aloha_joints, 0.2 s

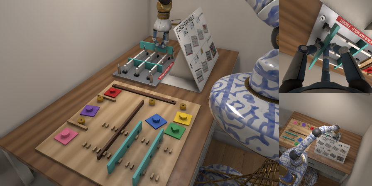R joints 30 53 -2 72 1 52 -122, 566 -306 99, 4 -4 -100, 0 100 -4, 3, tips 0 -13 146, 6 5 145, -5 5 145. Torso joints 575. Base. Camera 170 639 522, 40 -70 -59, -87 -48 -2
[0.516, 0.933, -0.037, 1.254, 0.016, 0.899, -2.122, 0.02, 0.000, -0.013, 0.146, 0.006, 0.005, 0.145, -0.005, 0.005, 0.145, 0.575, 0.000, 0.000, 0.000]

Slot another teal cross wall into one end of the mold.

[0.515, 0.938, -0.038, 1.255, 0.017, 0.893, -2.116, 0.05, 0.000, 0.005, 0.137, -0.013, -0.008, 0.130, 0.013, -0.007, 0.130, 0.575, 0.000, 0.000, -0.001]
